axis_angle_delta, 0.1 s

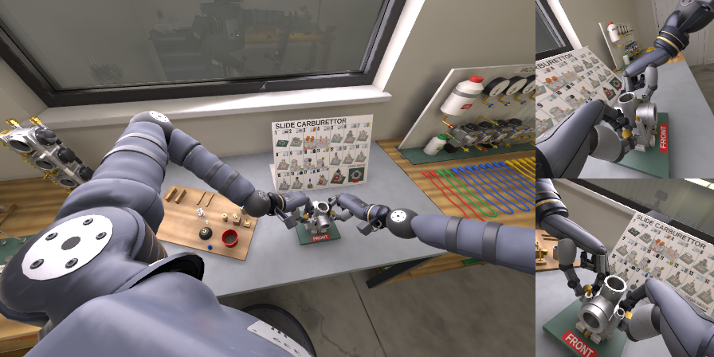R 510 32 82, -7 36 -93, 61 76 24, 0, tips 17 40 122, 22 50 124, 7 60 125, -10 41 57, -21 41 52. L 451 102 82, 14 -38 -91, -95 22 -24, 7, tips 22 -36 124, 23 -61 126, 5 -57 124, -10 -41 58, -21 -39 53. Base. Head 32 48. Camera 116 43 632, 56 36 -74, 54 -84 0

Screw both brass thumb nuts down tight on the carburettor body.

right position: 0.4 -0.4 0.0; rotation: -0.01 -0.01 -1.00 11.9; gripper: 0.0; thumb: 0.1 1.9 -0.8; index: -0.1 -0.7 -0.3; middle: -0.1 -1.3 -0.6; ring: 0.0 0.1 -0.1; little: 0.0 0.1 -0.1
left position: -0.1 0.1 0.1; rotation: -0.05 -0.01 -1.00 11.9; gripper: 0.0; thumb: -0.8 -2.2 -1.0; index: -0.2 1.4 -0.5; middle: 0.1 0.7 -0.3; ring: 0.0 -0.1 -0.1; little: 0.0 -0.1 0.0
